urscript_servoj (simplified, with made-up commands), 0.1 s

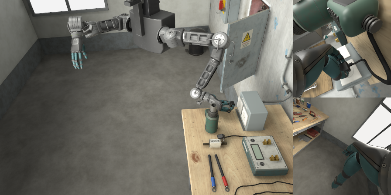R joints 97 4 -58 60 73 -82 13, 630 77 426, 0 7 -100, 75 66 5, 96, tips 15 -12 123, 21 106 124, 4 106 125, -13 107 122. L joints 64 112 -119 116 6 -99 61, 75 747 84, -78 60 -18, -61 -79 0, 30, tips 17 -23 124, 23 -68 125, 6 -68 125, -11 -44 56. Torso joints 411. Camera 1170 1260 1135, -49 -59 -64, -71 69 -9
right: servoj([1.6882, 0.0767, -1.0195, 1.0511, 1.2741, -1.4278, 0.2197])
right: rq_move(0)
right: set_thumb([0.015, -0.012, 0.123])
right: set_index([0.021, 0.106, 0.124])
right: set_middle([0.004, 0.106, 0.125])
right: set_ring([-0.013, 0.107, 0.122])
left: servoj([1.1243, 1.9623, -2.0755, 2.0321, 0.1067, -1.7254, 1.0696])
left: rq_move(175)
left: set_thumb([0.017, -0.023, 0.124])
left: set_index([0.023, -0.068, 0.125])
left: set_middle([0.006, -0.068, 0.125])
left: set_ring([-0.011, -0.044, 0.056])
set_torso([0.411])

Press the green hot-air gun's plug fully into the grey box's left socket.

left: servoj([1.1271, 1.9577, -2.0773, 2.0248, 0.1152, -1.7276, 1.0715])
left: rq_move(213)
left: set_thumb([0.022, -0.063, 0.108])
left: set_index([0.021, -0.046, 0.117])
left: set_middle([0.005, -0.049, 0.116])
